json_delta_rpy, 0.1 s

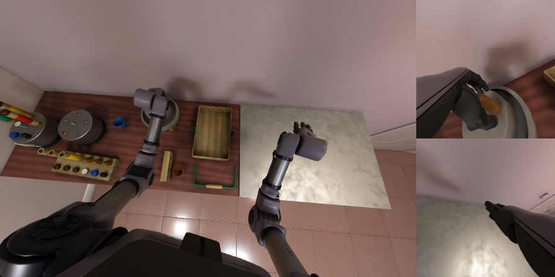R 504 -319 1088, 0 0 -100, 87 -49 0, 29, tips 55 104 74, 30 143 97, 5 154 102, -20 143 101, -44 120 89. L 566 373 1041, 0 2 -100, -94 -34 -1, 56, tips 15 -11 124, 24 -82 125, 5 -82 125, -14 -82 122, -36 -83 110. Base. Camera 210 13 1722, 30 8 -95, 26 -97 0

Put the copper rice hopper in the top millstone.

{"right": {"grip": 0.30}, "left": {"position": {"x": 0.0, "y": 0.0, "z": 8.0}, "grip": 0.62, "thumb": {"thumb_x": -0.1, "thumb_y": 2.7, "thumb_z": 0.0}, "index": {"index_x": 0.0, "index_y": -3.5, "index_z": -0.2}, "middle": {"middle_x": 0.0, "middle_y": -2.8, "middle_z": -0.2}, "ring": {"ring_x": 0.0, "ring_y": -3.6, "ring_z": 0.0}, "little": {"little_x": -1.1, "little_y": -3.5, "little_z": 1.0}}}
